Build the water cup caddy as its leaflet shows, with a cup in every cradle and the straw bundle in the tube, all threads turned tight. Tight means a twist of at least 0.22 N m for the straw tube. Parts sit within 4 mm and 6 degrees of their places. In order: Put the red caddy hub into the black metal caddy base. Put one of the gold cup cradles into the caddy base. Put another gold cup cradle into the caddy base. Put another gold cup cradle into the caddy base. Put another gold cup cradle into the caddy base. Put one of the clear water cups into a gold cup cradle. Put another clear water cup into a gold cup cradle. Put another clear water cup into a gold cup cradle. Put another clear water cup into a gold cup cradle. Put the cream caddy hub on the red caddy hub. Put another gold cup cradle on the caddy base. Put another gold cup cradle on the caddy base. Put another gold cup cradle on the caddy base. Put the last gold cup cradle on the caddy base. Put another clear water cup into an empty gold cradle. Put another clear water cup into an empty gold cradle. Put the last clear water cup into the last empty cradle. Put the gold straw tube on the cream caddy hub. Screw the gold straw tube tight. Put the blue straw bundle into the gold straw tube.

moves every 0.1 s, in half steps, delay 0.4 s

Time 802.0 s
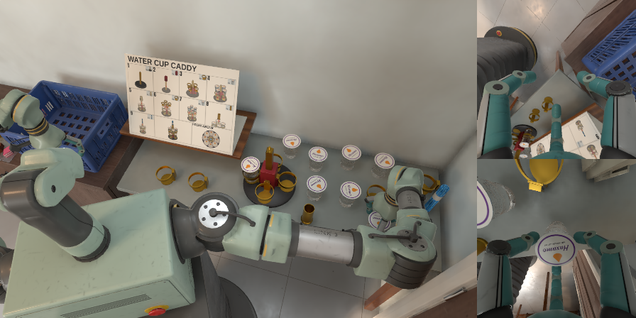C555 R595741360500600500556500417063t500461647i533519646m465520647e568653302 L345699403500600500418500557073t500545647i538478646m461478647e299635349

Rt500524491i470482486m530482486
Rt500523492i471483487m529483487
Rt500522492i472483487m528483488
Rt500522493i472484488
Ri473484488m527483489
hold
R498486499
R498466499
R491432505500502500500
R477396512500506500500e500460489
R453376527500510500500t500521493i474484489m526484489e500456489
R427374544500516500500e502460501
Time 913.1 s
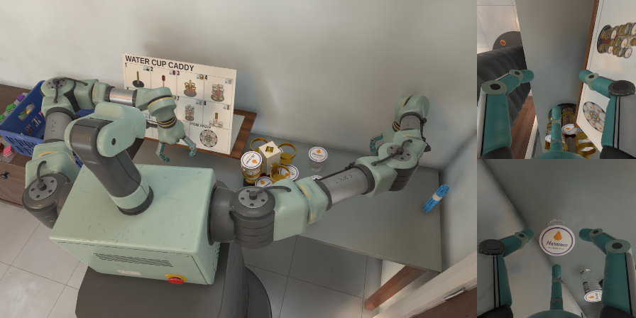C555 R614734417500600500405500467082t500451647i542524647m458525647e579660357 L431717420500600500478500598082t500549646i542476646m457475646e361649421

R496514498t500515496i480489494m519489494
Rt500527490i466481484m533481484
Rt500532487i460477478m538478479
Rt500529488i463479480m535480481
Rt500526490i466480483m532481484
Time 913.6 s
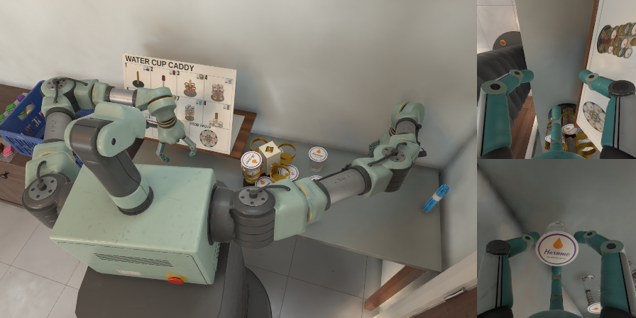C555 R613741418500600500405500467063t500461647i535520647m466520647e577663359 L431717420500600500478500598082t500549646i542476646m457475646e361649421

Rt500524491i469481485m530483486
Rt500522492i471482486m528484487
Rt500521493i472482487m527484488
Ri472483488m527485489
hold
Rm526485489
R497486497i473483488
R495462498
R484426497
R465388500502496501500
R435368497502494501500
R402364498500492500500
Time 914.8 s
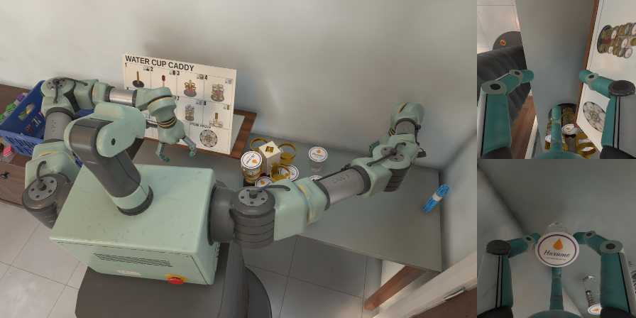C555 R613742418500600500405500467058t500463646i533519646m468518646e577664359 L431717420500600500478500598082t500549646i542476646m457475646e362649421

R375374496500492500500
R356388499500490500500
R345402498500488500500
R338412499499488502500
R333420499499488502500
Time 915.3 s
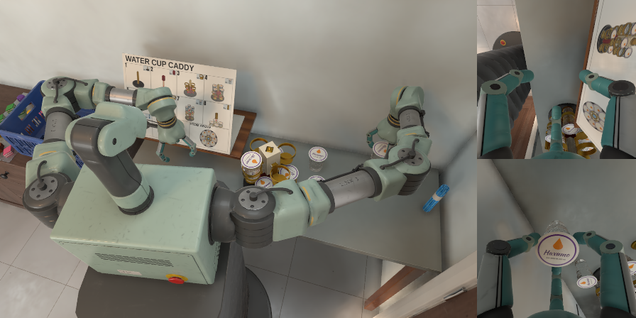C555 R607725418500600500406500465058t500463646i533519646m468518646e582654351 L432717420500600500478500598082t500549646i542476646m457475646e361649421

R331426500499488502500
R326432501499488502500
R324438502499488502500
R326448501499488502500t500520493i474482488m526486489
R331458500500488500500
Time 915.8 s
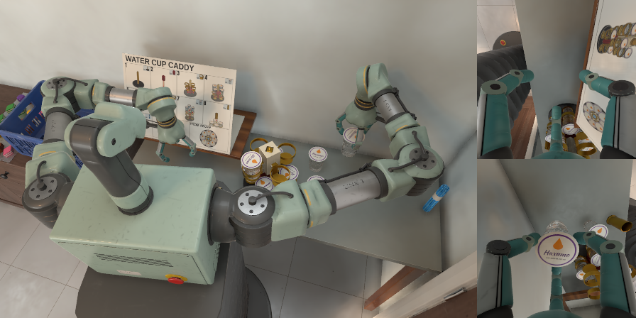C555 R575703418501600501409501458058t500463646i533519646m468518646e584647348 L431717420500600500478500598082t500549646i542476646m457475646e361649421

R352478497
R386500495500494500500t500522493i472482487m527485489
R427512491499496502500
R462512492i471482487m527484488
hold
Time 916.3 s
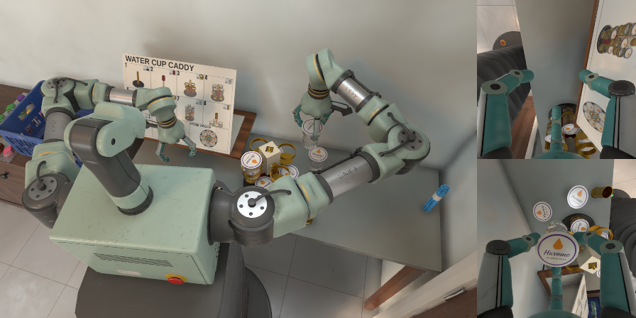C555 R541692419501600501413501451058t500463646i533518646m469519646e579644361 L431717420500600500478500598082t500549646i542476646m457475646e362649421

hold
R496496498
Ri472482488m526485489
R496496498
R495506498
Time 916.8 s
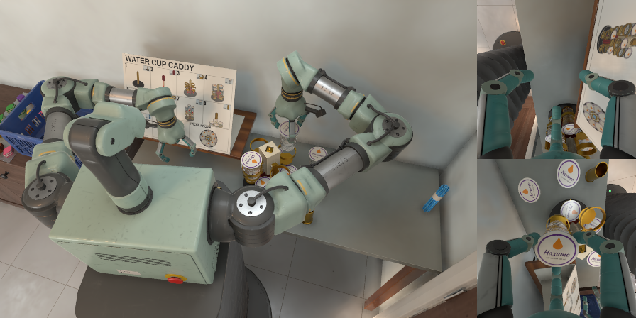C555 R526693419500600500415501448058t500463646i533518646m469518646e574646369 L431717420500600500478500598082t500549646i542476646m457475646e362649421

R495520498498500499500
R495538498
R495552498
R496560498
R497562497
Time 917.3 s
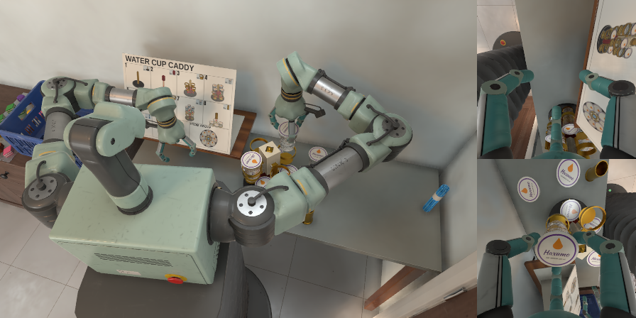C555 R525694419500600500415500448058t500463646i533518646m469518646e574646369 L431717420500600500478500598082t500549646i542476646m457475646e362649421

R497554497
R497542497
R497524497
hold
hold
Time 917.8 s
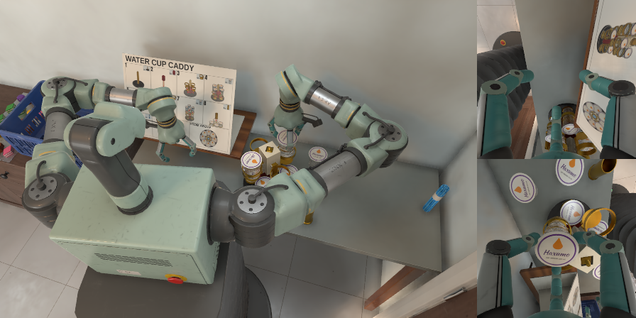C555 R525704419500600499415500448058t500463646i533518646m469518646e574652369 L431717420500600500478500598082t500549646i542476646m457475646e362649421

hold
R499498497t500516495i479486492m520489493
Rt500506499i493495498m507496498
Rt500499500i501500500m499500500
Rt500498500i502501500m498501500
Rt500497500i502502500m498502500
Rt500497500i503502500m497502500
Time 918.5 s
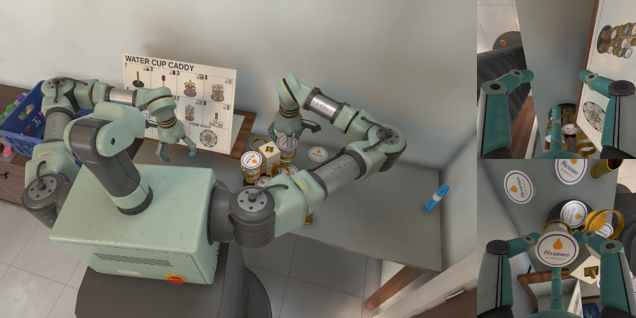C555 R525710419500600499415500448058t500463646i533518646m469518646e574655368 L431717420500600500478500598082t500549646i542476646m457475646e362649421

Rt500495500i504503500m495503500
Rt500497500
Rm497502501
hold
R496494498
R496476498
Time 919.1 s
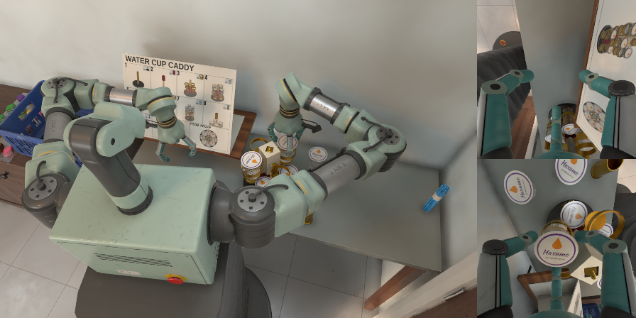C555 R525710419500600499415500448068t500457646i537521646m464521646e574656368 L431717420500600500478500598082t500549646i542476646m457475646e362649421

R500458496500498500500t500495501i503503501m496502500
R514444484500488500500
R535442467500476500500i503502500
R559454443500458500500t500499500
R579476426500442500500
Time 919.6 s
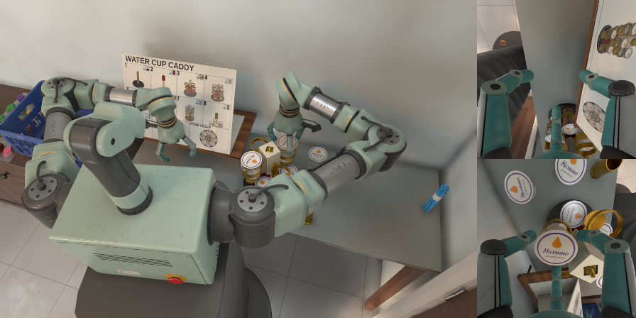C555 R525709419500600499415500448074t500456646i539522646m461523647e574655368 L431717420500600500478500598082t500549646i542476646m457475646e362649421

R588508417500432500500
R587538419500428500500
R577576427500430500500
R564604441500434500500
R547626455500442500500
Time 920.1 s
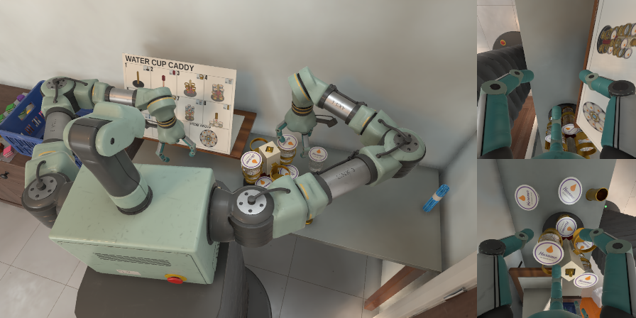C555 R533701412500600500426500432082t500451647i542524646m458525647e579649359 L431717420500600500478500598082t500549646i542476646m457475646e362649421

R529632469500452500500
R515616481502466501500e500526491
R508588488502478501500
R501552494
hold
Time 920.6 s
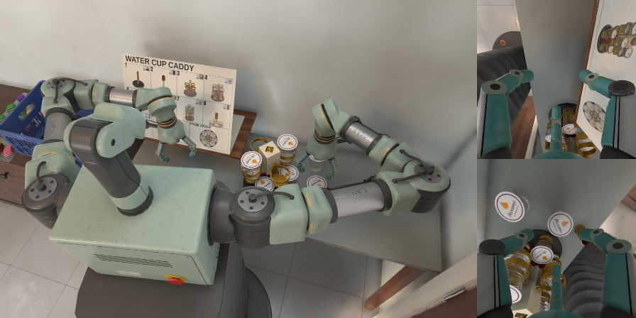C555 R549719398500600500469500405082t500451647i543525646m458525647e586651339 L431717420500600500478500598082t500549646i542476646m457475646e362649421

hold
hold
hold
R498512499
R498528499499502497500t500504500i496498500m504498500
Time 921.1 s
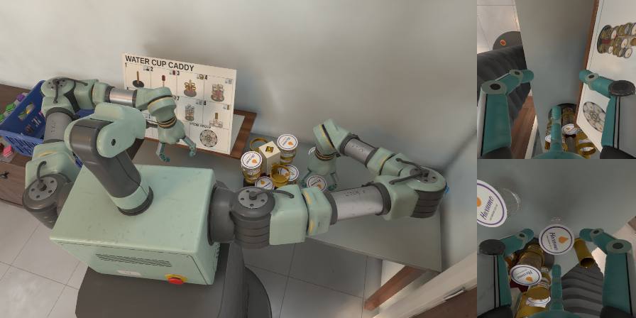C555 R550734396500600500482500402082t500451647i543525646m458525647e586655338 L431717420500600500478500598082t500549646i542476646m457475646e362649421

R498542499t500512500i490494500m510494500
R498544499t500512500i490494500m510494500
R498532499t500505499i494497499m506497499
Rt500514496i482489495m519489494
Rt500525491i469482486m531482486
Rt500531487i463478480m537478480
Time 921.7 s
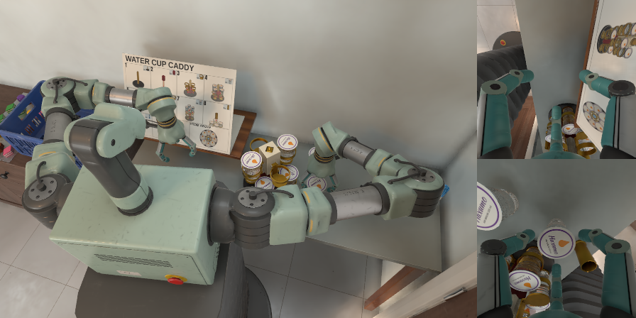C555 R551738396500600500481500402074t500456647i539523646m461523647e585656339 L431717420500600500478500598082t500549646i542476646m457475646e362649421

Rt500529489i465480482m535480482
Rt500526490i468481484m532481484
Rt500524491i470482486m530482486
Rt500522492i472483487m528483487
Rt500522493i473484488m527484488
Rt500521493i473484489
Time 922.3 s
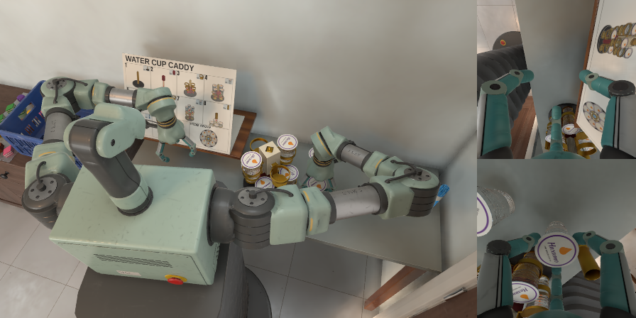C555 R550742396501600500481500402058t500464646i532518645m468519646e585658340 L431717420500600500478500598082t500549646i542476646m457475646e362649421

Rm527484489
hold
R499486497
R499466497
R496434498
R492396499500504500500
R486366498502508501500
R476346496500514500500t500520493i474484489m526484489
R464340497500520500500
R447342496500524500500
R428354494500528500500
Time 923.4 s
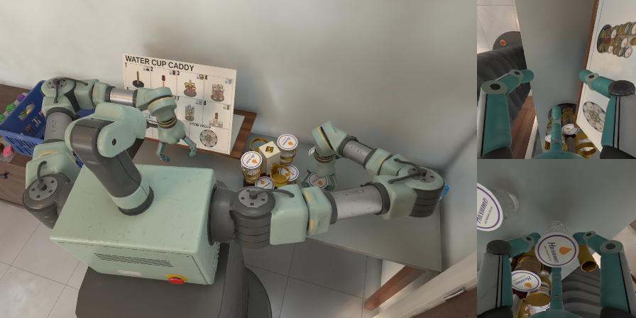C555 R551734396501600500480500402058t500463646i532519646m468519646e585655338 L432717420500600500478500598082t500549646i542476646m457475646e362649421

R407370491498530499500t500522493i473483488m527484488e483460571 Le502500501
R391398488498532499500
R381430486498532499500
R390468490500526500500
R415500494499518502500
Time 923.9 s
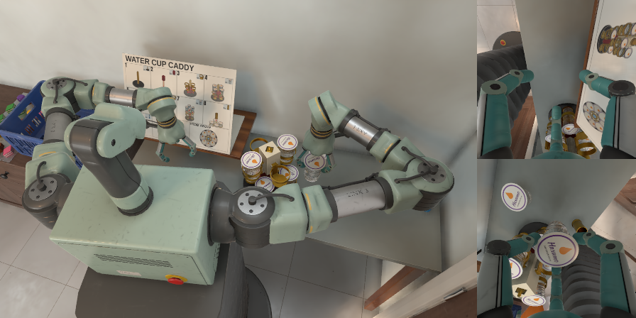C555 R543704396500600501467501406058t500463646i532519646m468518646e586647340 L431717420500600500478500598082t500549646i542476646m457475646e362649421

R445514499499510502500
R471514500
hold
Rt500521493i474484489m526484489
hold
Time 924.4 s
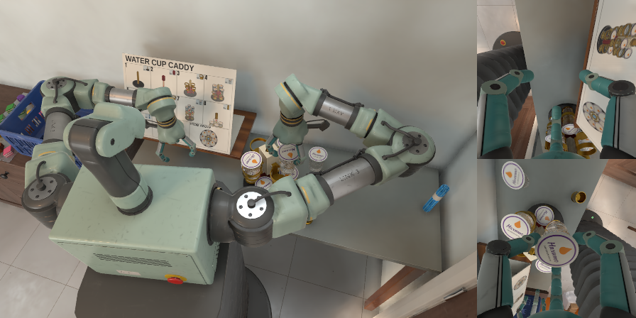C555 R524691394501600500450501413058t500463646i532518646m468518646e580643357 L431717420500600500478500598082t500549646i542476646m457475646e362649421

hold
R497508501
R497520503
R497538501
R497552501
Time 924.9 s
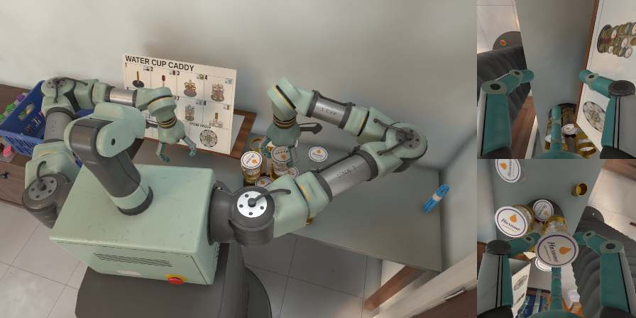C555 R519693395500600500448500415058t500463646i532518646m468518646e579645361 L432717420500600500478500598082t500549646i542476646m457475646e362649421

R496562498
R497562497
R497554497i474483488
R497542497
R498524499
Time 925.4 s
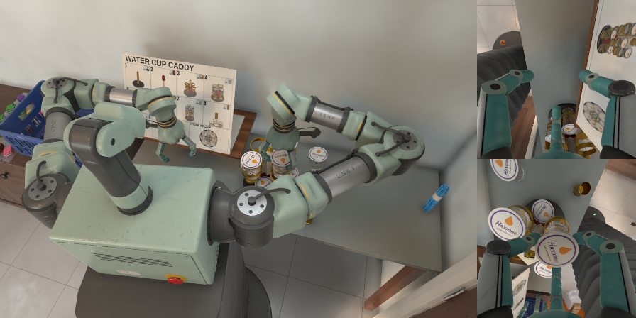C555 R519699395500600500448500415058t500463646i532518646m468518646e579648361 L431717420500600500478500598082t500549646i542476646m457475646e362649421

hold
R498500499
hold
hold
R497498497t500511497i486491496m514491496
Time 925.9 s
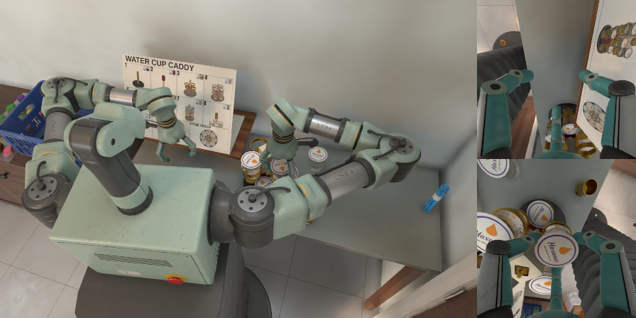C555 R519710395500600499448500415058t500463646i532518646m468518646e579654360 L431717420500600500478500598082t500549646i542476646m457475646e362649421

Rt500501500i499500500m501500500
Rt500499500i501501500m499501500
Rt500498500i502501500m498501500
Rt500497500i502501500m497501500
Rt500495500i504502500m495502500
Ri504502500
Rm497502500
Rt500498501
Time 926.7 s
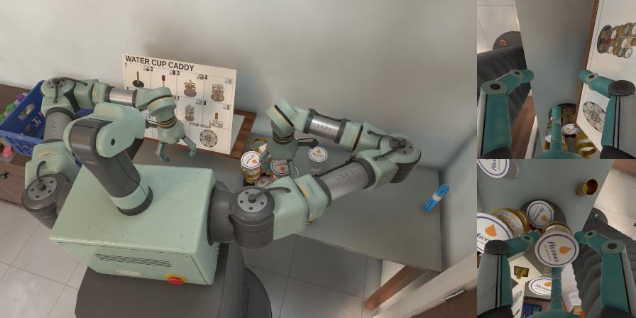C555 R519710395500600500448500415063t500461646i535520646m466520646e579654360 L431717420500600500478500598082t500549646i542476646m457475646e362649421

hold
R498488499
R498468499
R506450501t500496500i504503501m496503501
R521436503500496500500
R550440507500490500500
R585454516500482500500
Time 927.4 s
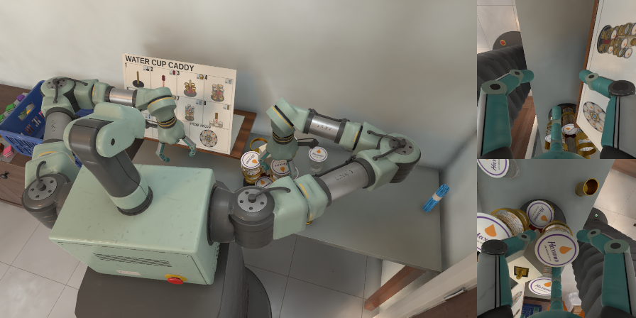C555 R519710395500600500448500415074t500455647i539522646m461522646e579654360 L431717420500600500478500598082t500549646i542476646m457475646e362649421

R616480526502476501500
R634508534502470501500
R635540546500468500500
R623566558501466498500
R600588571501468498500
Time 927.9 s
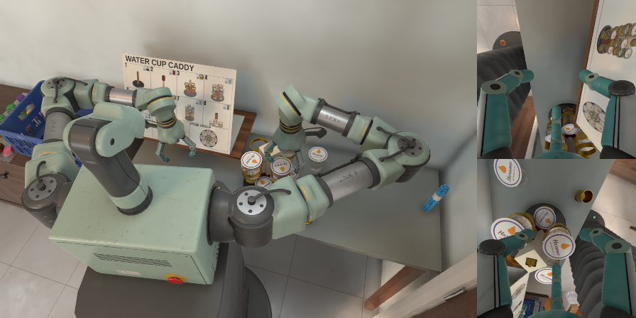C555 R523701396500600500450500413082t500451647i542525647m458525647e581648355 L431717420500600500478500598082t500549646i542476646m457475646e362649421

R572604588503470499500
R542610596503478499500
R517612600
R501600586501494498500
R491584564
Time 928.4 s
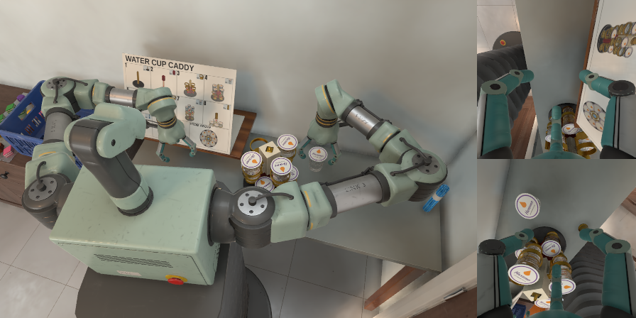C555 R551708407499600500471499404082t500451647i543525647m458525647e584649345 L432717420500600500478500598082t500549646i542476646m457475646e362649421

R489558539
hold
R495512506
R496500500503500499500
hold
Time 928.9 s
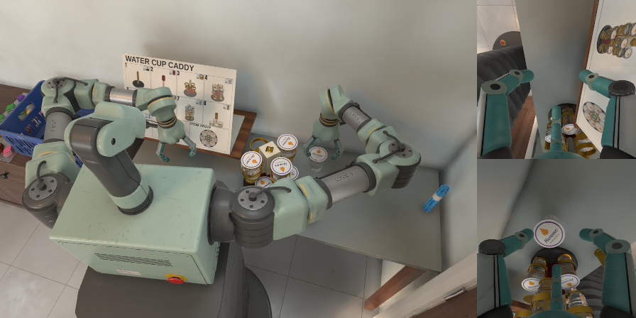C555 R557730425499600499481499402082t500451647i543525647m458525647e579658359 L431717420500600500478500598082t500549646i542476646m457475646e362649421

hold
R497514501
R497528501501500498500t500504500i496498500m503498500
R498542499t500512500i490494500m510494500
R496542498t500512500i490494500
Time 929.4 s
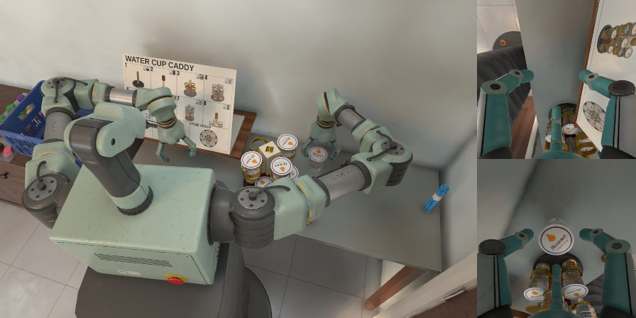C555 R556734427499600500481500402082t500451647i543525647m458525647e577660361 L431717420500600500478500598082t500549646i542476646m457475646e362649421

R496530498t500504499i495497499m505497499
Rt500515496i481489494m519489494
Rt500524491i469482486m530482486
Rt500529489i464479482m536480482
Rt500526490i466481484m533481484
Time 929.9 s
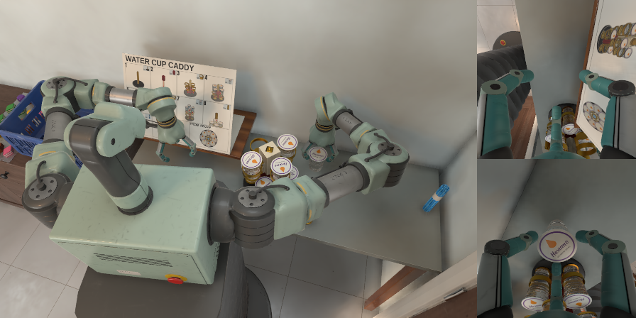C555 R556740428500600501481501402065t500461647i535520647m465521647e576663362 L431717420500600500478500598082t500549646i542476646m457475646e362649421

Rt500523492i469483486m531483486
Rt500522493i471484488m528484488
Rt500520493i472485488m527485488
Ri473485489m526486489
Rt500519494i474486490m526486490
hold
Rm525486490
R499486497
R499466497500498500500
R496432498500496500500
R496394500500492500500e509442504
R492366499500490500500e509430504
R490348498500486500500t500518494i475487490m525487490e508428501
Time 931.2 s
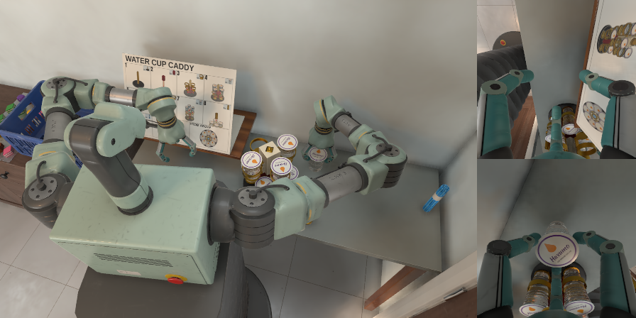C555 R556742428500600501481501402058t500464646i533518646m468518646e576664362 L431717420500600500478500598082t500549646i542476646m457475646e362649421

R483340499500482500500e502426510
R474336499500478500500e496426514
R462338501498476499500
R447340500498472499500
R424356503498466499500
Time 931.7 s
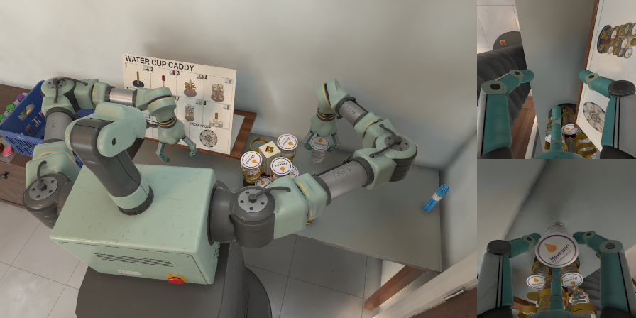C555 R555725428500600501485501401058t500464646i533519646m468518646e578654361 L431717420500600500478500598082t500549646i542476646m457475646e362649421

R398376502500462500500
R374408502500458500500
R357440501500456500500
R347476499500456500500
R343504497500458500500
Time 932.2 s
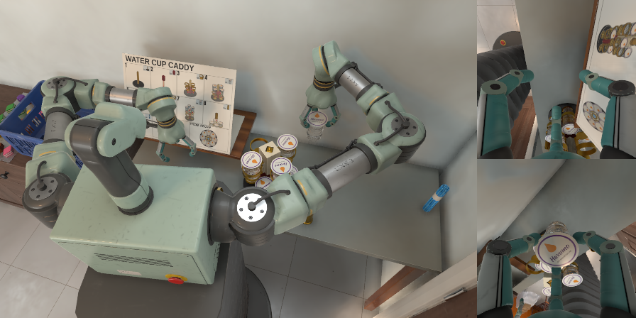C555 R547691429500600500504500400058t500464646i533519646m468518646e577638364 L432717420500600500478500598082t500549646i542476646m457475646e362649421

R353530491500464500500
R371550484500470500500t500519494i474487490m526488490
R405562477499478502500
R443562475499486502500
R475548478
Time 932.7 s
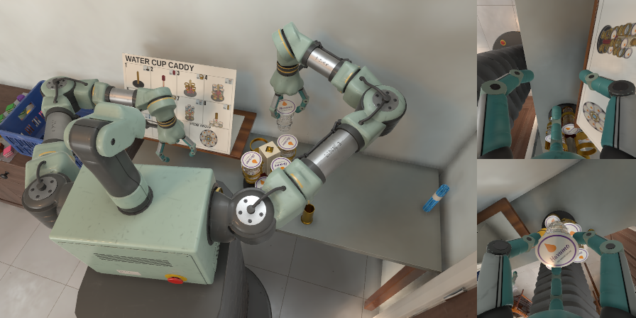C555 R520680430500600501533500406058t500464646i533519646m468518646e567631378 L431717420500600500478500598082t500549646i542476646m457475646e362649421

R492528483
hold
hold
hold
hold
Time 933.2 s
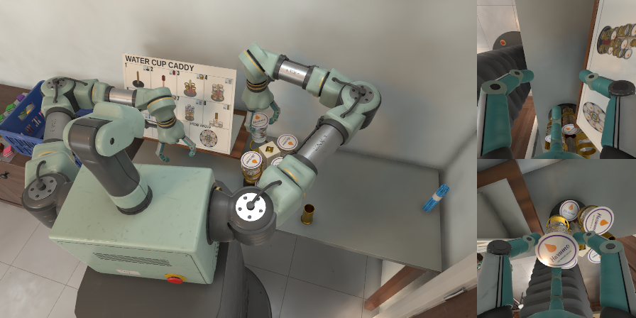C555 R502691427500600500547500412058t500464646i533519646m468519646e560638387 L431717420500600500478500598082t500549646i542476646m457475646e362649421

R499506497
R501520498
R502540496
R502552496
R499560497
R499562497t500518495m525488491
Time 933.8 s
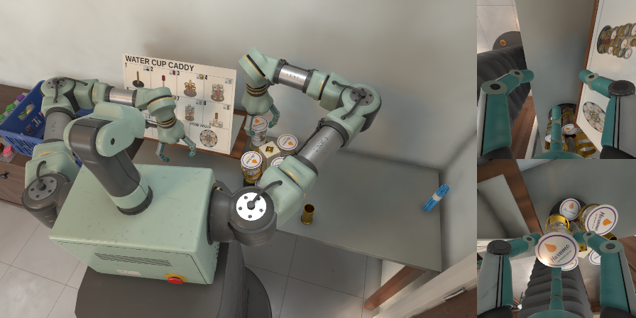C555 R502694426500600500547500412058t500464646i533519646m468519646e560640386 L431717420500600500478500598082t500549646i542476646m457475646e362649421

R499554497
R499544497i474488490
R499526497i475488491m525489491
Rt500516495i476488492m524489492
Rt500515495i477489492m523490492
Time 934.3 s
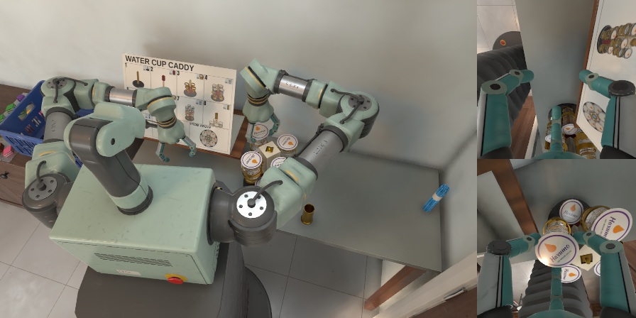C555 R502703426500600500547500412058t500464646i533519646m468519646e560646386 L431717420500600500478500598082t500549646i542476646m457475646e362649421

Ri478489492m522490492
Rt500514496m521490493
Ri479490493
Rt500507498i489495497m511495497
Rt500501500i499500500m501500500
R499498497t500499500i501501500m499501500
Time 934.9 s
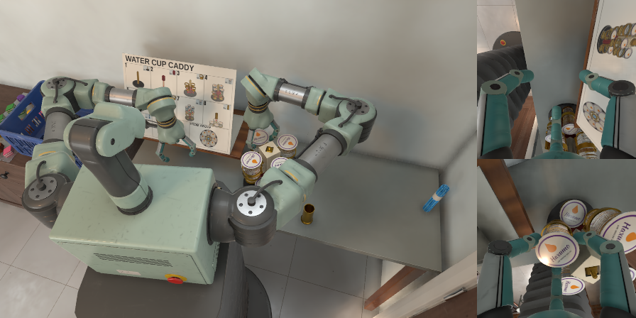C555 R502710425500600500547500412060t500464646i534520646m467520646e560650386 L431717420500600500478500598082t500549646i542476646m457475646e362649421

Rt500497500i502501500m498501500
Rt500496500i503501500m497502500
Rt500494500i505503500m495503500
Rt500494500i503502500m496502500
Rt500496500i502501500
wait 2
R498488499501498498500
R498470499
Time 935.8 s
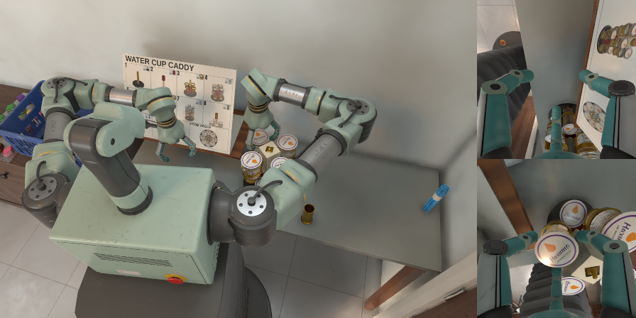C555 R502710425500600500547500412070t500458646i538522646m463522646e560650386 L431717420500600500478500598082t500549646i542476646m457475646e362649421

R501448494501490498500t500508500i493496500m507496500
R507426485500478500500t500504500i495497500m505497500
R520418470500462500500t500515497i481489495m519489495
R536422450500444500500t500504500i496498500m504497500
R551436431500430500500t500503501i499499501m502499501
R561454418500418500500t500507499i492495498m508495498
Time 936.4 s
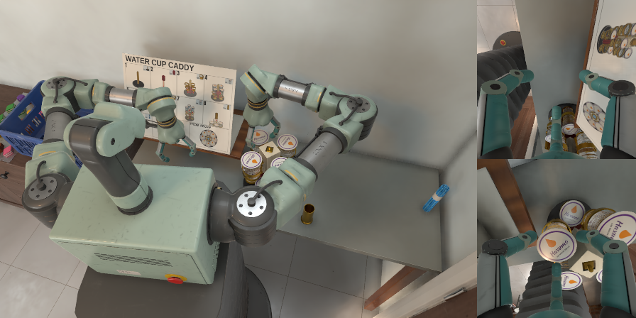C555 R502706425501600500550500413067t500459646i536521646m464521646e560647386 L431717420500600500478500598082t500549646i542476646m457475646e362649421

R567474410500410500500t500519494i477486490m523487490
R571492407500406500500t500499501i502502501m497501501
R570508404498406499500
R570522404498406499500
R570534404498408499500
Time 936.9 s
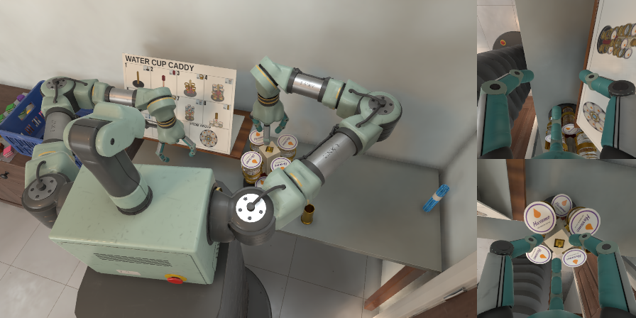C555 R509693416500600501578500437047t500467646i527515646m473516646e568637377 L431717420500600500478500598082t500549646i542476646m457475646e362649421

R569546406500410500500
R568558408500414500500i501500500m499501500
R564570411500418500500
R559588417498422499500
R551604426498428499500
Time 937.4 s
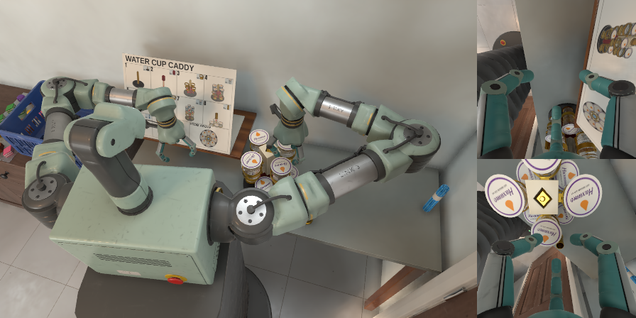C555 R525696395500600501600500504051t500467647i528517647m471516646e581637355 L431717420500600500478500598082t500549646i542476646m457475646e362649421

R542618440500436500500
R529628454500444500500
R518620469500456500500
R508598482501468498500
R504566491501480498500
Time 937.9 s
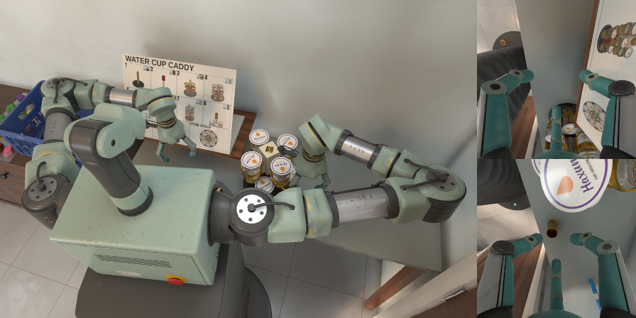C555 R537711380499600500585500552052t500466647i529517647m470517646e587644331 L432717420500600500478500598082t500549646i542476646m457475646e362649421

R500534496
hold
R497502497
hold
hold
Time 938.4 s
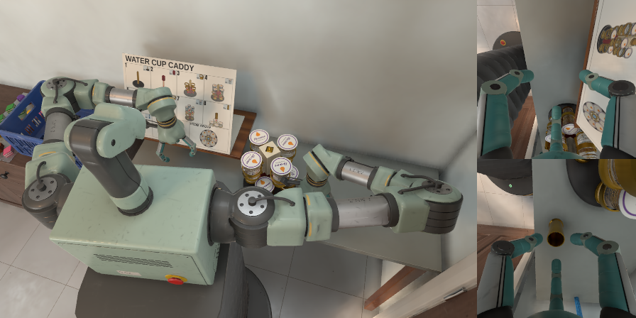C555 R542735374499600500565500576052t500466647i529517647m470517646e587650326 L431717420500600500478500598082t500549646i542476646m457475646e362649421

R498506499
R498516499500502500500
R498530499
R497540497t500505500i496498500m503498500
R497538497t500513500i490494500m510494500
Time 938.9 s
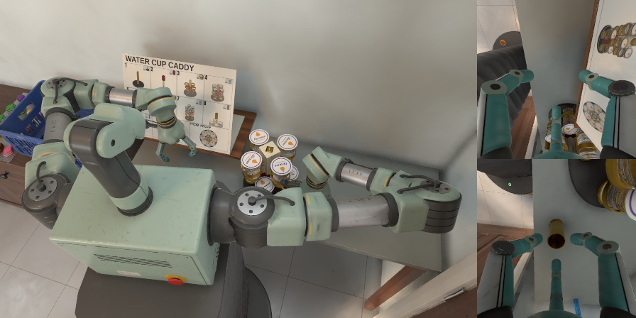C555 R542736374500600500565500576052t500466647i529517647m470517646e587650327 L431717420500600500478500598082t500549646i542476646m457475646e362649421

R497532497i490494500m510494500
R498518499t500506500i496497500m506497500
R498508499t500500499i499499500m504498500
Rt500509496i490494496m509495496
Rt500517493i481489491m518490491
